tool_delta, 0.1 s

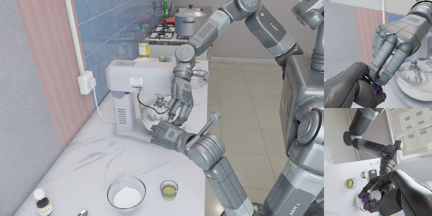R 29 438 637, -47 85 -25, 31 -10 -94, 17, tips 14 31 123, 24 63 125, 6 64 125, -10 43 56, -22 42 51. L 6 485 634, -11 69 71, 85 44 -30, 20, tips 16 -26 124, 22 -58 125, 5 -63 125, -12 -64 121, -28 -58 109. Camera 666, -1 52 85, 100 1 0

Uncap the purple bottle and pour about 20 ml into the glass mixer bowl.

R501499498500501497485t502522492i498487496m500487494r500500500l501500500 L500500498500500500485t497467487i498515494m500513494r501509498l500500500
